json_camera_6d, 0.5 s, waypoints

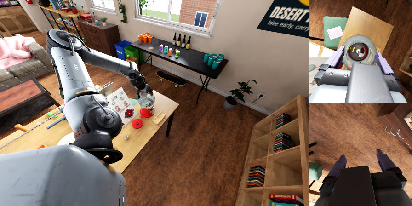R 476 648 421, 0 64 77, 18 76 -63, 94. L -67 -86 857, 20 27 94, 89 35 -29, 94. Base. Head 80 50. Camera 867, 0 -64 -77
{"right": {"position": [0.476, 0.648, 0.421], "rotation": [0.985, -0.135, 0.112, 0.175, 0.757, -0.630], "gripper": 0.094}, "left": {"position": [-0.067, -0.086, 0.857], "rotation": [0.405, -0.897, 0.177, 0.893, 0.346, -0.287], "gripper": 0.094}, "base": [0.000, 0.000, 0.000], "head": [1.395, 0.877]}

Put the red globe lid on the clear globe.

{"right": {"position": [0.475, 0.648, 0.421], "rotation": [0.984, -0.135, 0.113, 0.175, 0.757, -0.629], "gripper": 0.094}, "left": {"position": [-0.078, -0.091, 0.820], "rotation": [0.405, -0.897, 0.176, 0.893, 0.347, -0.287], "gripper": 0.094}, "base": [0.000, 0.000, 0.000], "head": [1.394, 0.877]}
